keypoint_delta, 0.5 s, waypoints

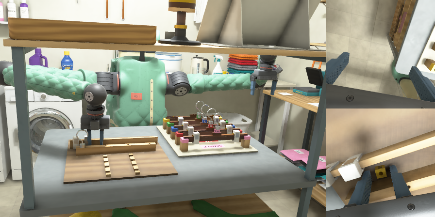R -252 465 1108, 0 100 0, 99 0 15, 34. L 541 292 1504, 0 100 0, -97 0 -26, 110. Base. Camera 500, 1 26 97, 100 -5 0

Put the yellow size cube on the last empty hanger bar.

R500512500 L500500500 B500500500
